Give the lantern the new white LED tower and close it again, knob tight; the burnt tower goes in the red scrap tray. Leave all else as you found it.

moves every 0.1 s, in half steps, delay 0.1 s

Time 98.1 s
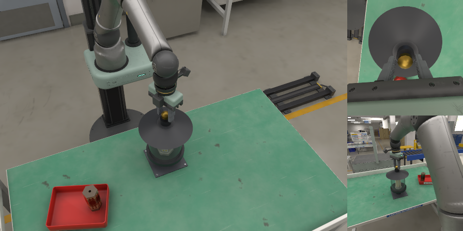C549 R494705423500600500581499442039e453626502

R500500500500396500500
R500500500500398500500
R500500500500398502500
R500500500500396502500
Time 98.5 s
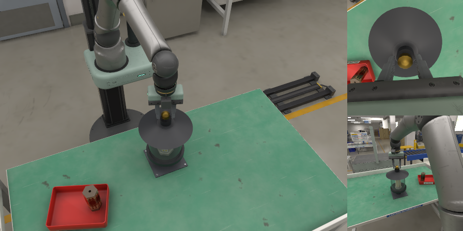C549 R494705423500600500598500517039e449626500

R500500500500396500500
R500500500500396500500
R500500500500396500500
R500500500500396500500
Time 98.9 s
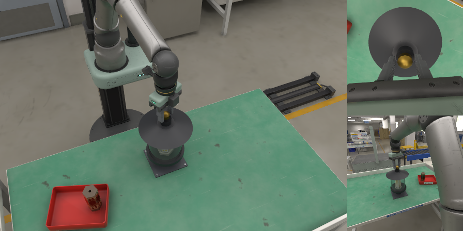C549 R494705423500600500556500583039e446627498

R500500500500396500500
R500500500500396502500
R500500500500396500500
R500500500500398500500
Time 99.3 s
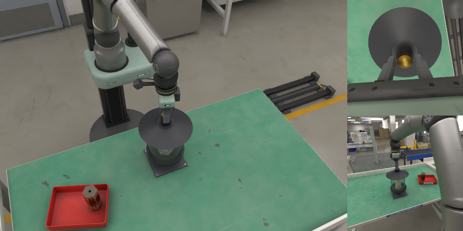C549 R494705423500600500479500598039e443627495

R500500500500398500500
R502500500500396500500
R500500500500396500500e476508483
R500498500500396500500
